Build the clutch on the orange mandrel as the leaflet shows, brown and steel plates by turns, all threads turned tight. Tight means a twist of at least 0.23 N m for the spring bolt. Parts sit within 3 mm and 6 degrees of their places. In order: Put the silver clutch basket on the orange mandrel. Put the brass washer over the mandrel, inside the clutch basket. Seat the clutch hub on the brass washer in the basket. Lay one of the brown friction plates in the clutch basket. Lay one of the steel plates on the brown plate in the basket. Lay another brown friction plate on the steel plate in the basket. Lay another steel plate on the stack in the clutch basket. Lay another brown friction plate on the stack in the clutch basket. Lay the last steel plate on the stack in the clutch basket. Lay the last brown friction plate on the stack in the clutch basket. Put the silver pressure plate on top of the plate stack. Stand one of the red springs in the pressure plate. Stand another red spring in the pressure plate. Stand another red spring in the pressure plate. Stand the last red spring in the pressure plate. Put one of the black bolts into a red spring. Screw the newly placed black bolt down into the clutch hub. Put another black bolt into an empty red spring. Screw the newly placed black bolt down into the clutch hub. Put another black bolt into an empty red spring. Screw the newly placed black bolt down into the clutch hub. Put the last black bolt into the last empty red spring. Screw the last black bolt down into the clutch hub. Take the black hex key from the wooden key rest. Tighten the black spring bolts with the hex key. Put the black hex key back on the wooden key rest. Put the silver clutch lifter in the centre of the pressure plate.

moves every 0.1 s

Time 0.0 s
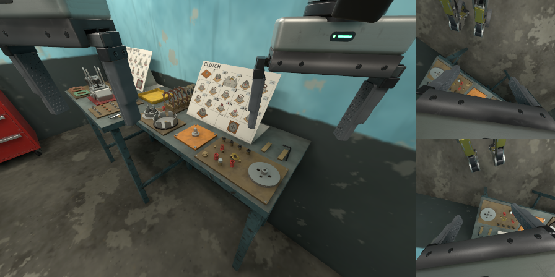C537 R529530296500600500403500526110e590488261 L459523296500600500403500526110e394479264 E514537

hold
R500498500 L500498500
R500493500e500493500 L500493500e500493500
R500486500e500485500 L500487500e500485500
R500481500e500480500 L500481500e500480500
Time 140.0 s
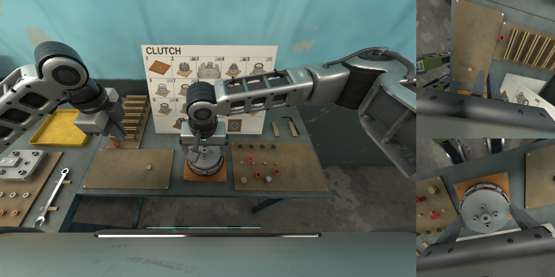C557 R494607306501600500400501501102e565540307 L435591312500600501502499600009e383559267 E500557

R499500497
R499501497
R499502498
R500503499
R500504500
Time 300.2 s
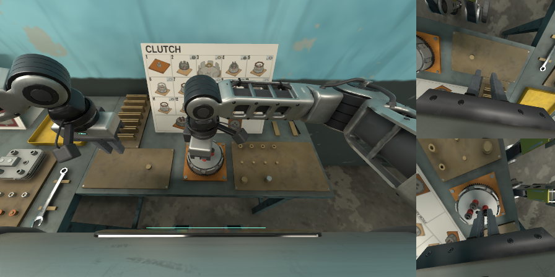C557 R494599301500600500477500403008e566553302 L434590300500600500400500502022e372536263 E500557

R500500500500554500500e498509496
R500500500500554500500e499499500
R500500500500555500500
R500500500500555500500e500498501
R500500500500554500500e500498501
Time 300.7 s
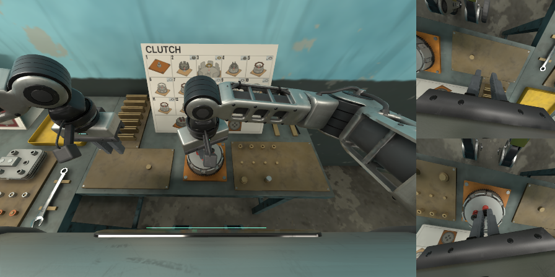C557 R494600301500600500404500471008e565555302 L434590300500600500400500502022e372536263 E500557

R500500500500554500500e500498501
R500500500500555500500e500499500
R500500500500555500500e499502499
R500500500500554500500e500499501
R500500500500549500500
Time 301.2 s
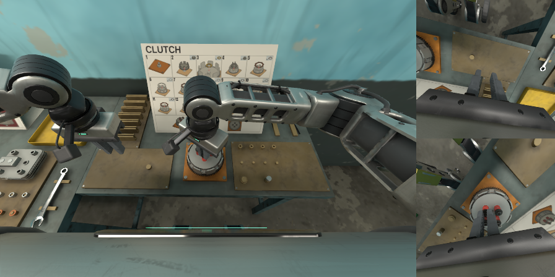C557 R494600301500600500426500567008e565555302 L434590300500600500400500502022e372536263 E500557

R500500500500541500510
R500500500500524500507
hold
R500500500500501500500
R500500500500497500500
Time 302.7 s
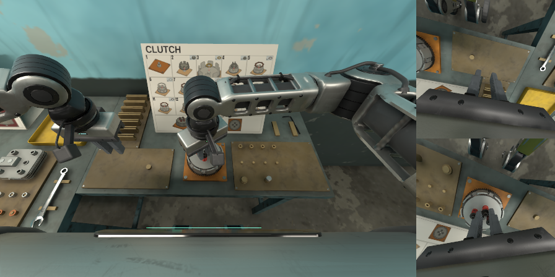C557 R494600301500600500422500437015e566545305 L434590300500600500400500502022e372536263 E500557

R500500500500442500500
R500500499500442500500e499486504
R500500500500441500500
R499499500500441500500
R500500500500442500500
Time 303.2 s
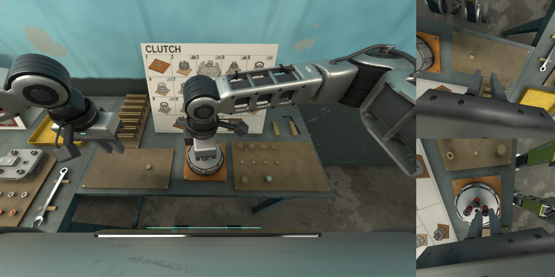C557 R494600301500600500522500402015e566539307 L434590300500600500400500502022e372536263 E500557

R500500500500442500500
R500500500500442500500
R500500500500442500500
R500500500500442500500e499488502
R500500500500441500500
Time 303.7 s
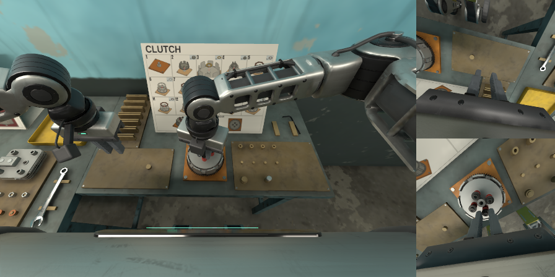C557 R494600301500600500597500476015e565534308 L434590300500600500400500502022e372536263 E500557

R500500500500441500500
R500500500500443500500
R500499500500448500500
R500500500499456500500
R500500500499474500500
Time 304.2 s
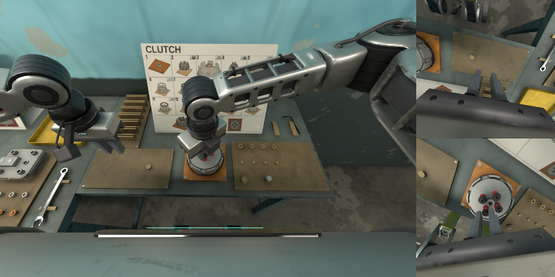C557 R494600301500600500572500569015e564531308 L434590300500600500400500502022e372536263 E500557

hold
hold
hold
R500500500500500500485
hold
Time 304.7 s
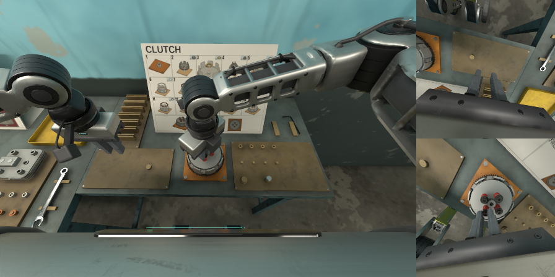C557 R494600301500600500567500575009e564531308 L434590300500600500400500502022e372536263 E500557

hold
hold
R500500500500510500500
R500500500500528500500
R500500500501543500500
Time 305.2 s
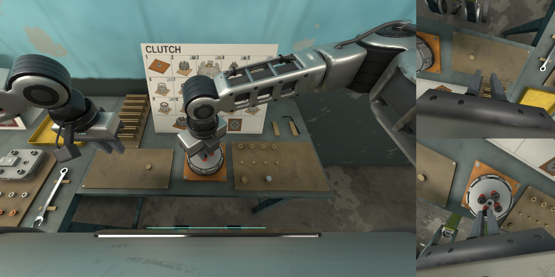C557 R494600301500600500585500553009e564532308 L434590300500600500400500502022e372536263 E500557

R500500500501552500500e501502500
R500500500500557500500
R500500500500558500500
R500500500500558500500
R500500500500559500500
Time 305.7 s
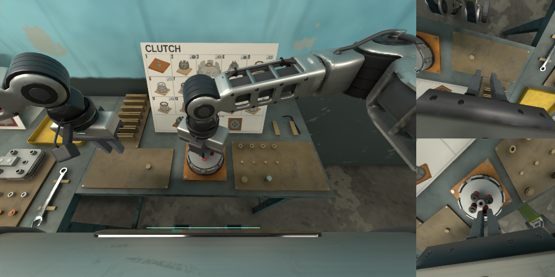C557 R494599301500600500587500450009e565535308 L434589300500600500400500502022e372536263 E500557

R500500500500559500500
R500500500500558500500
R500500500500558500500
R499500500500559500500e500507498
R499500500500559500500
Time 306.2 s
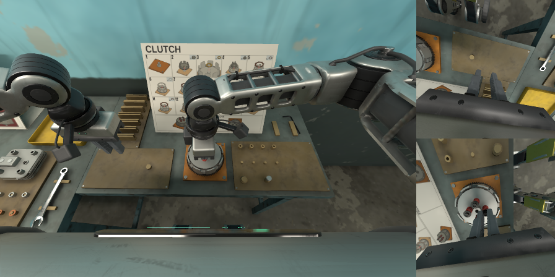C557 R494600301500600500493500400009e566541307 L434590300500600500400500502022e372536263 E500557

R500500500500558500500
R500500500500558500500
R500500500500558500500e500508498
R500500500500558500500
R500500500500558500500
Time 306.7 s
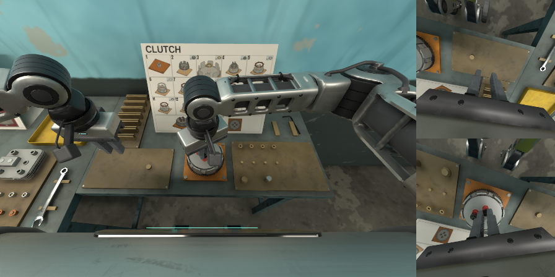C557 R494600301500600500408500461009e566546305 L434590300500600500400500502022e372536263 E500557

R500500500500559500500
R500500500500559500500
R500500500500558500500
R500500500500558500500e498511496
R500500500500555500500
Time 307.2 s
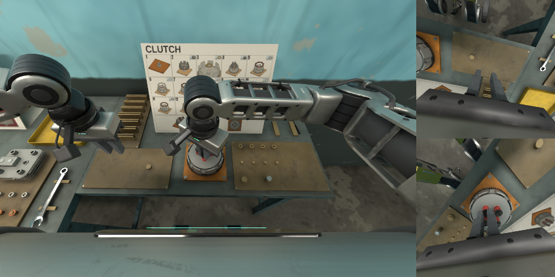C557 R494600301500600500424500565009e566553303 L434590300500600500400500502022e372536263 E500557

R500500500500549500500
R500500500500535500510
R500500500500516500506
R500500500500504500500
hold
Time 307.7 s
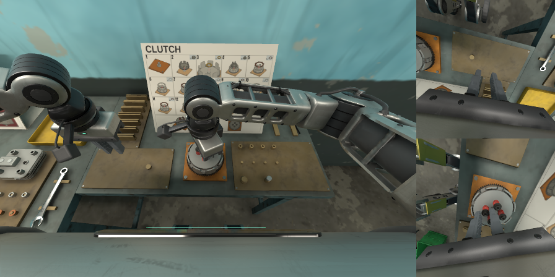C557 R494600301500600500457500590019e565557301 L434590300500600500400500502022e372536263 E500557

R500500499500490500500
R500500499500472500500
R500500500500457500500e501485506
R500499501500447500500
R500500500500443500500
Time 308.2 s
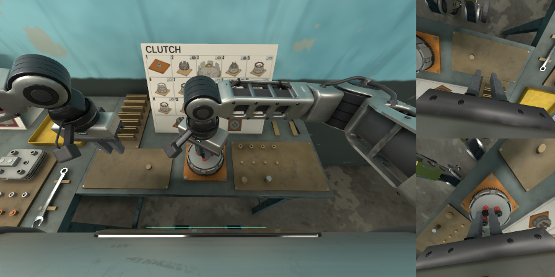C557 R494600301500600500409500541015e566552303 L434590300500600500400500502022e372536263 E500557

R500500500500442500500
R500500500500442500500
R500500500500442500500
R500500500500442500500
R500499500500442500500e499486504
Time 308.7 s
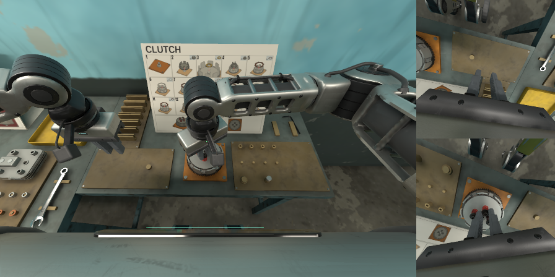C557 R494600301500600500422500437015e566546305 L434590300500600500400500502022e372536263 E500557

R500500500500441500500
R500500500500441500500
R500500500500442500500
R500500500500442500500
R500500500500442499500
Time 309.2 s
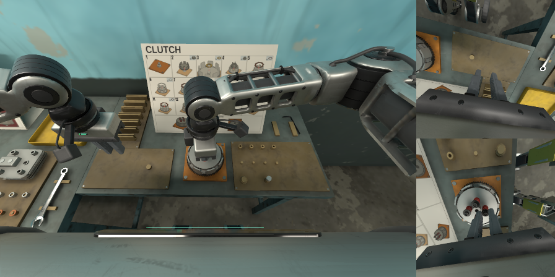C557 R494600301500600500522500402015e566540307 L434590300500600500400500502022e372536263 E500557

R500500500500442500500e497487503
R500500500500441500500
R500499500500441500500
R500500500500442500500
R500500500500442500500
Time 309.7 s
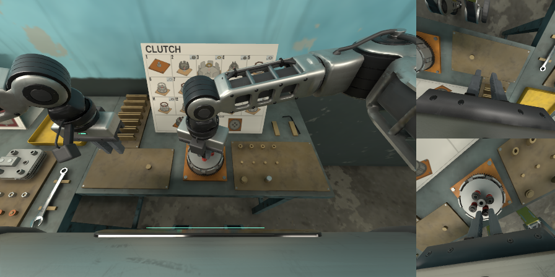C557 R494600301500600500597500476015e565535308 L434590300500600500400500502022e372536263 E500557

R500500500500442500500
R500500500500442500500
R500500500500445500500
R500500500500451500500e498492501
R500500500500465500500
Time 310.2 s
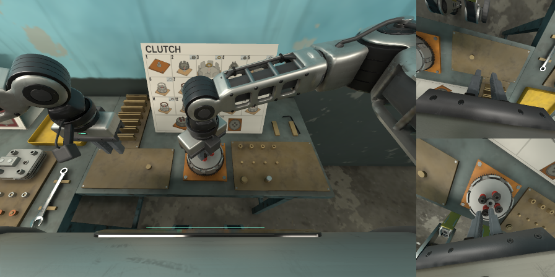C557 R494600301500600500573500569015e564531308 L434590300500600500400500502022e372536263 E500557

R500499500500484500500
R500500500
hold
R500500500500500500500
hold
R500500500500500500485
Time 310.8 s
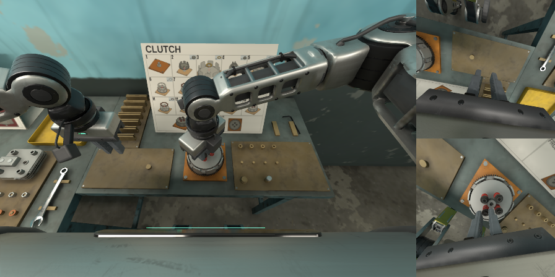C557 R494600301500600500567500574013e564530308 L434590300500600500400500502022e372536263 E500557

hold
hold
hold
R499500500500510500500
R499500500500528500500
R500500500500543500500
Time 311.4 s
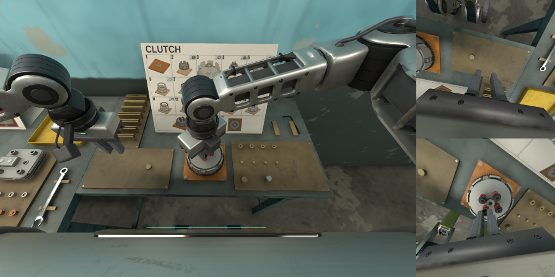C557 R494600301501600500580499560009e564531308 L434590300500600500400500502022e372536263 E500557

R500500500500552501500
R500500500500557500500e502506499
R500500500500558500500
R500500500500558500500
R500500500500559500500
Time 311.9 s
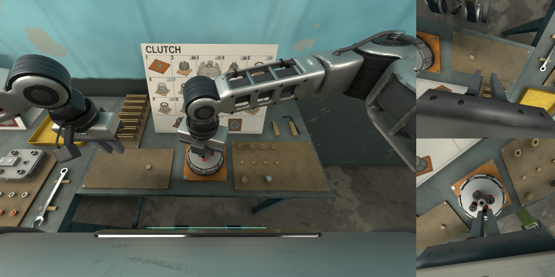C557 R494600301500600500592500460009e565536308 L434590300500600500400500502022e372536263 E500557

R500500500500559500500e500506499
R500500500500558500500
R500500500500558500500
R500500500500558500500
R500500500500558500500
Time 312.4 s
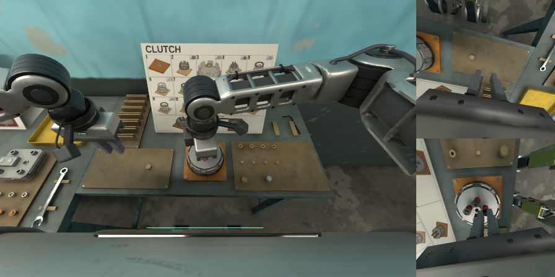C557 R494600301500600500505500400009e566540307 L434590300500600500400500502022e372536263 E500557

R500501500500559500500
R500501500500559500500e500508498
R500501500500558500500
R500501500500558500500
R500501500500558500500
